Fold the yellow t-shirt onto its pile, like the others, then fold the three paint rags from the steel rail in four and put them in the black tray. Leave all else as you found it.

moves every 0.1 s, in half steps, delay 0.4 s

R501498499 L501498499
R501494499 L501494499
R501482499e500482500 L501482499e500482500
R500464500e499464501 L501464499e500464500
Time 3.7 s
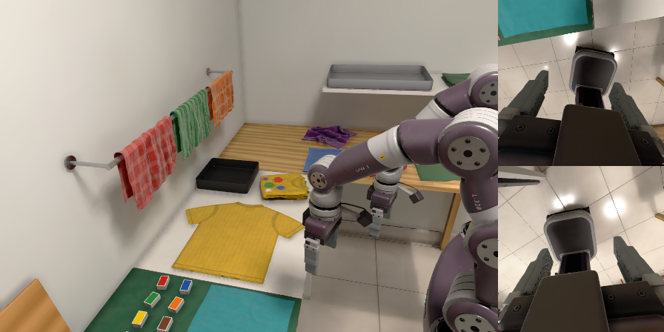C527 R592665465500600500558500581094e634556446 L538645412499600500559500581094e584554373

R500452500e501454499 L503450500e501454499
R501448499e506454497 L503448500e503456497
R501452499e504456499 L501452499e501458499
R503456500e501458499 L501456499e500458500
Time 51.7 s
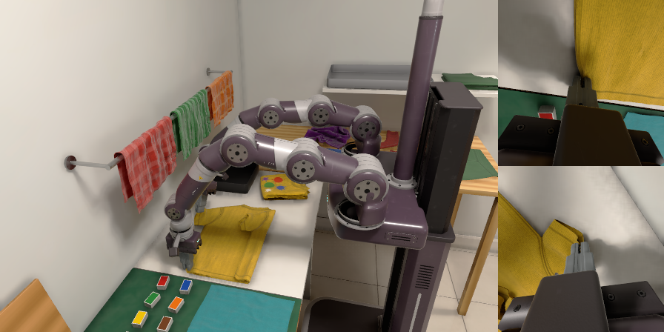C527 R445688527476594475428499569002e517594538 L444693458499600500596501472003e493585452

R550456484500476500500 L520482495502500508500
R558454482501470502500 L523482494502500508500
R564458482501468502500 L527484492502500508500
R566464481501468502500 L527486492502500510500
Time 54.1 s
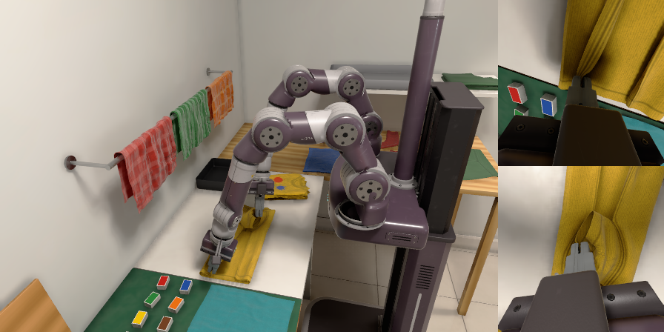C527 R501686510490593465401486491002e538571532 L463692452471595509591531474003e513575445

hold
hold
hold
hold
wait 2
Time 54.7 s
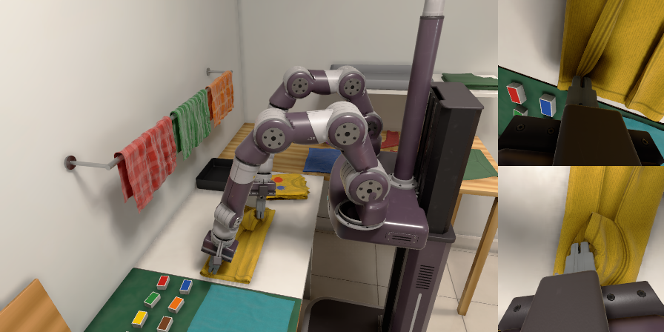C527 R502687510490593465401486491002e538571532 L464692452471595509591531474003e513575445

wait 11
R506502499 L503500501
R508504498
R510504498 L504500498
R512504497500498500510 L504500498498500501510
R512504497501498497500 L506500499498500501509
R510502498500500496512 L506500499500500500511
R513502499500502496500 L510498498
R514502498500504496508 L514498496499500498507e508498498
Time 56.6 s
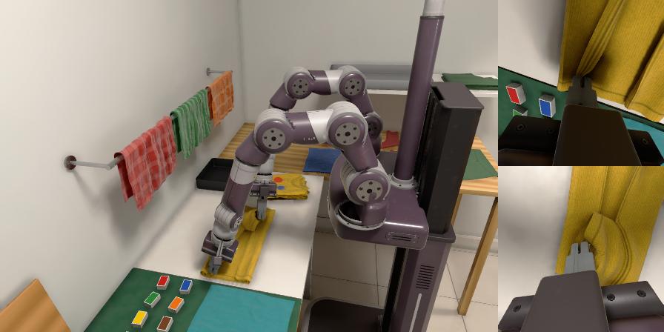C527 R503688509490593465401486491003e538572531 L464692452471595509591531474003e513576445

R516500497500504496500 L518498496497500495500
R518498496500504496500 L520498495498500490500
R518498496500506496500e496492495 L520498495498500490500e482490499
R517496494500506496500 L522498494498500490500
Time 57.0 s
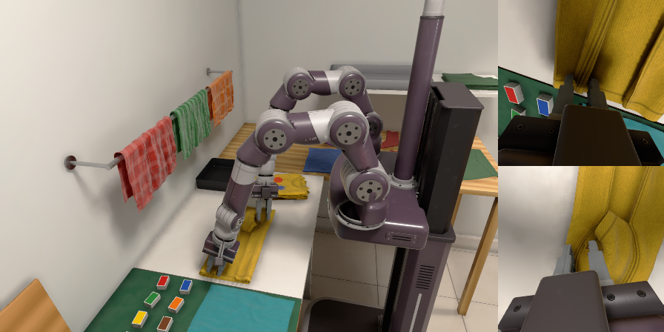C527 R505689509493593465401489491032e538572531 L465692452471595508592530473027e515576445

R517492494499506494500 L522494494498500490500
R515488495501508493500 L522490496497498488503
R508480494501512493500 L513480499497490488500
R501474493500516496503 L502474499499482489500
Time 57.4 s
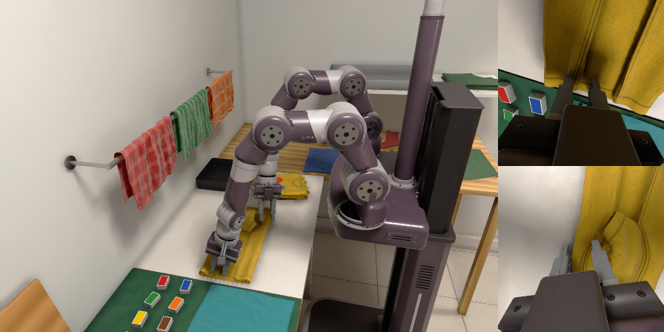C527 R509689508495594465400493495032e538570530 L469692451477597507593524473027e511573445

R496468491499518498500 L496468500499474489500
R498464490499520498500 L496462500499470487503
R497462488499520498500 L496460500499468487500
R495462489499520498500 L493460499499468487500
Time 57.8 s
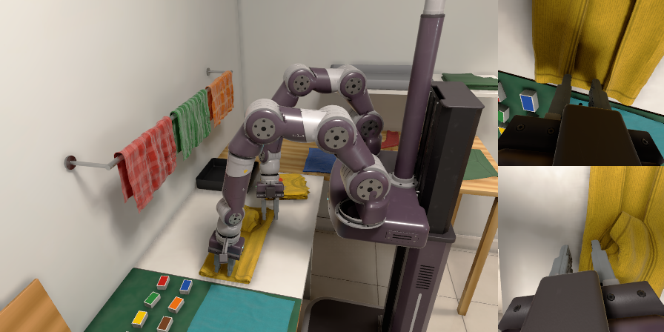C527 R511686506497594466400497502032e539566528 L472690450485599504596515477030e505567446

R495464489499520498500 L493462499499470487500
R496468491499518498500 L494466501498472490500
R499478494499512498500 L496478502499482494500
L498490501
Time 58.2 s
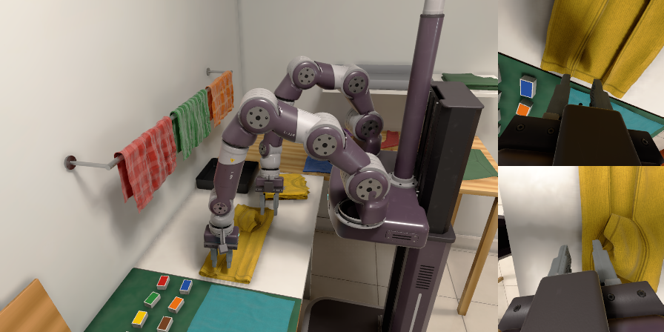C527 R509678504493594467401498517035e542560527 L471682450494600501600507499033e506562447

hold
hold
R496498486500512500500 L495500504500492500500
R493498470500522500500 L489502505500482500503
